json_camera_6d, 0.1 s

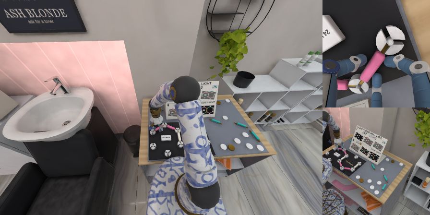R -27 156 829, 5 70 71, -57 -57 60, 33, tips 0 -27 146, 19 13 145, -20 13 145. Base. Head -4 47. Camera 748, 0 -68 -73
{"arm": {"position": [-0.027, 0.156, 0.829], "rotation": [-0.821, 0.435, -0.369, -0.568, -0.566, 0.598], "gripper": 0.033, "thumb": [0.000, -0.027, 0.146], "index": [0.019, 0.013, 0.145], "middle": [-0.020, 0.013, 0.145]}, "base": [0.000, 0.000, 0.000], "head": [-0.071, 0.823]}

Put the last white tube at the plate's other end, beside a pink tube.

{"arm": {"position": [-0.027, 0.156, 0.829], "rotation": [-0.821, 0.435, -0.369, -0.568, -0.566, 0.598], "gripper": 0.040, "thumb": [0.000, -0.028, 0.146], "index": [0.024, 0.015, 0.146], "middle": [-0.025, 0.014, 0.146]}, "base": [0.000, 0.000, 0.000], "head": [-0.073, 0.823]}
